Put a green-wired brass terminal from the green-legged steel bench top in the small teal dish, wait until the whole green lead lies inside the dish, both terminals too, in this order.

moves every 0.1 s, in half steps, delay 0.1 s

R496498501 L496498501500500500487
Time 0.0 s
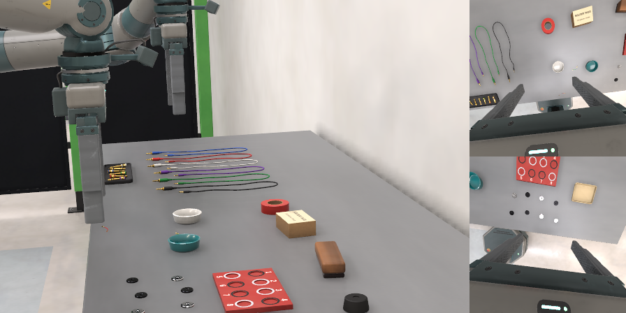C512 R453571509500600500516500401128e377489471 L470558649500600500516500401128e428525714

L497506492500504500500e503496491
L499518479500512500487e503488489
L502538457500522500500e504478480
L506556435500530500487e506466468
L506570418500538500500e509462453
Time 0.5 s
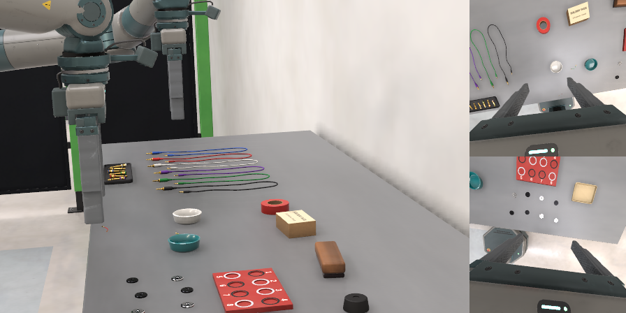C512 R452571509500600500516500401128e377489471 L471562645499600500509500400089e428523713

L509578408499544498487e511472439
L509586406497546499500e514506430
L509590406497548499487e516530421
R499494503 L509594408497548499500
L507598409499548498487
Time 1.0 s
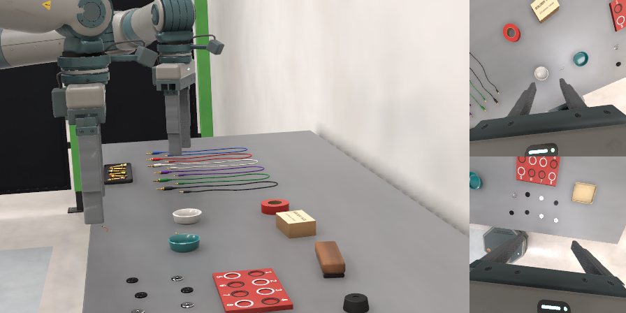C512 R452571509500600500516500401128e377489471 L473578627499600500479500402063e430520701

L507598415499546498500
L506598424499546498496
L505588439499540498500
L502574455497532499500
L500552475497522499500
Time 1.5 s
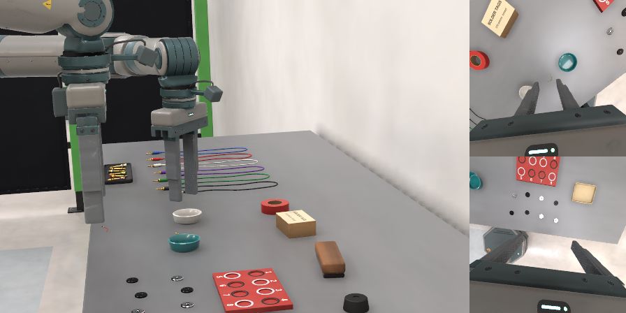C512 R453571509500600500516500401128e377489471 L475597611499600501451500413046e432531686

L498528488
hold
hold
hold
L498498501
hold
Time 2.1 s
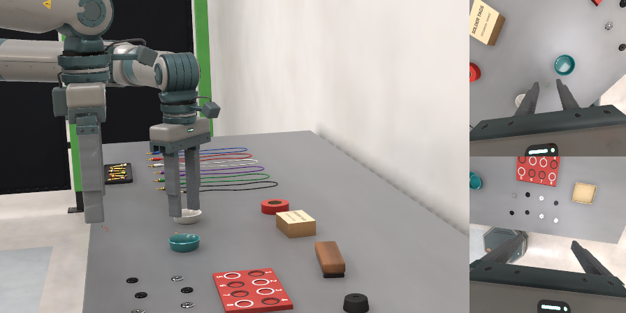C512 R452571509500600500516500401128e377489471 L475602609500600500444500417046e432535683

L497500503500500500483
L495508504500498500500
L491518505500496500483
L489530506500494500500
L487536506500494500500e499516503
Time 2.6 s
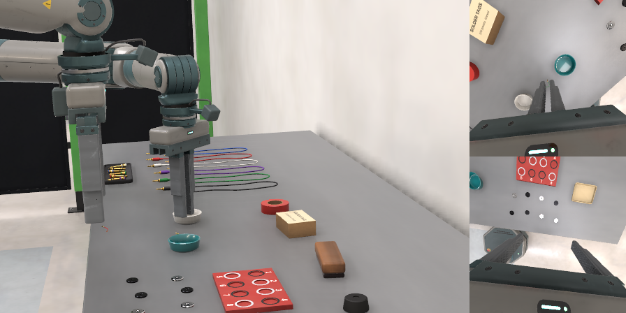C512 R452571509500600500516500401128e377489471 L475604609500600500445500416012e432536683

L487540504500494500500e498520501
L489538504
L492534503500496500500
L497528503
L499524503
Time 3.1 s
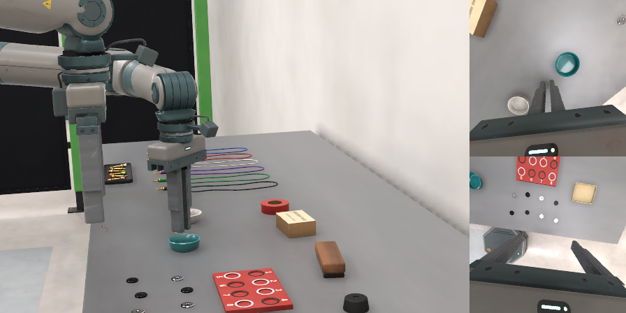C512 R452571509500600500516500401128e377489471 L473612609500600500448500414012e431540684

L497518503
hold
hold
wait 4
L495498504
hold
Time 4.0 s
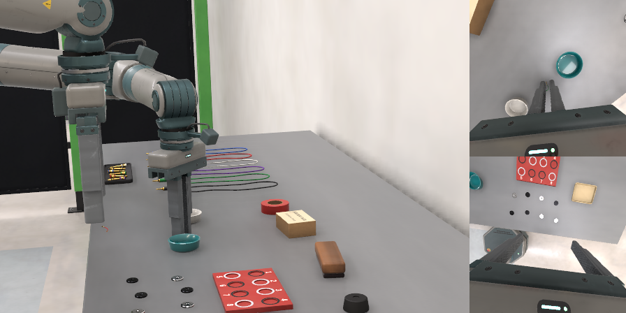C512 R452571509500600500516500401128e377489471 L473615610500600500449500414012e431542684

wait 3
L498500501
L498502501
hold
hold
L498500501
L498500501500500500497
hold
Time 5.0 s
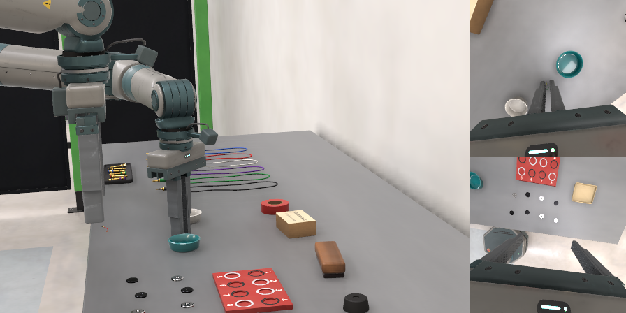C512 R452571509500600500516500401128e377489471 L473615610500600500449500414012e431542684

hold
L496500501499500498497
hold
hold
L497498503
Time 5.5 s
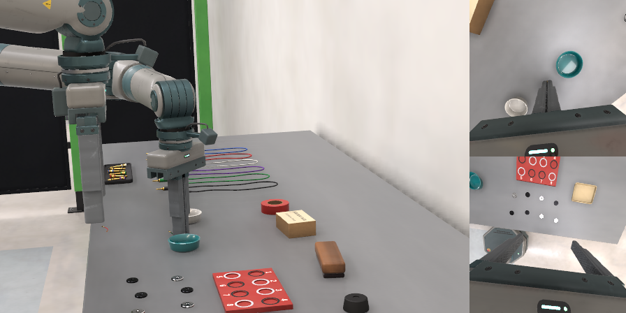C512 R452571509500600500516500401128e377489471 L473615610500600500449500414001e431542685

L497490503
L496478501
L498460501
L498446501
L498434501
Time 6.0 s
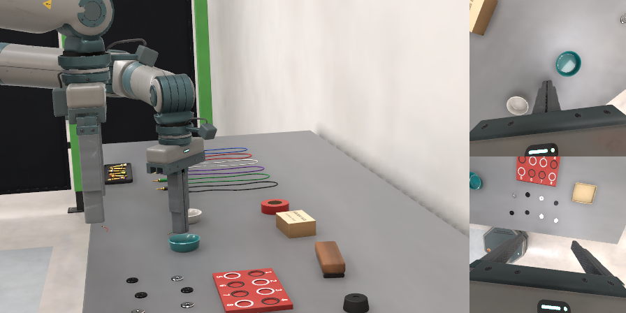C512 R453571509500600500516500401128e377489471 L473611610500600500449500414001e431541685

L496428501
L499432503
L497442503
L496460501
L498478501
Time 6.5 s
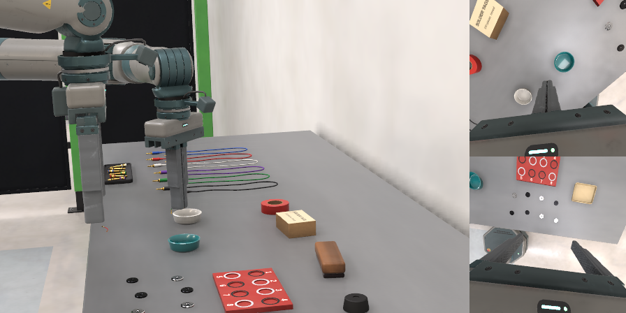C512 R452571509500600500516500401128e377489471 L473599610501600500449500414001e432534685

hold
hold
hold
hold
hold
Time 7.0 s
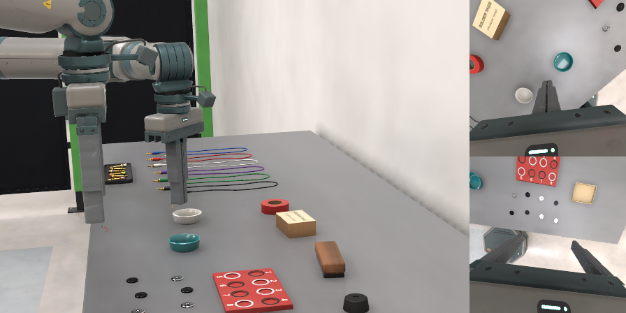C512 R453571509500600500516500401128e377489471 L473598610500600500449500414001e432533685

hold
hold
hold
hold
hold
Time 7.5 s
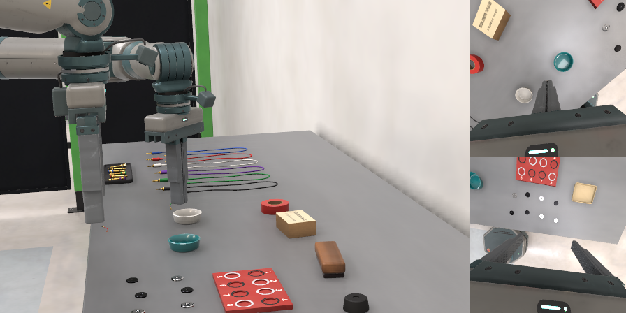C512 R452571509500600500516500401128e377489471 L473598610500600500449500414001e432533685

hold
hold
hold
hold
hold
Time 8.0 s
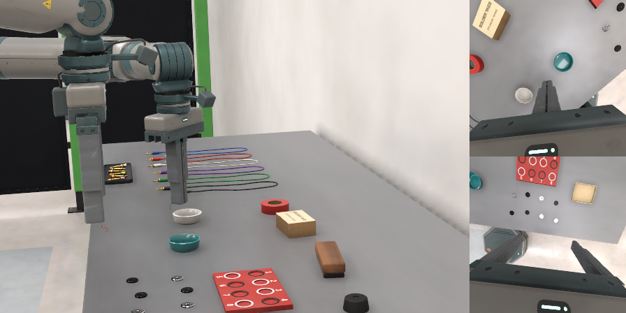C512 R452571509500600500516500401128e377489471 L473598610500600500449500414001e432533685

hold
hold
hold
hold
hold
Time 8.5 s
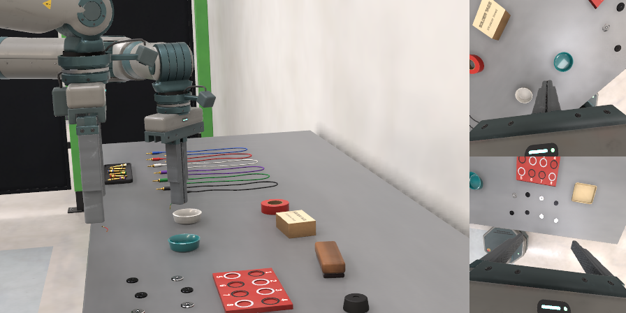C512 R452571509500600500516500401128e377489471 L473598610500600500449500414001e432533685

hold
hold
hold
hold
hold
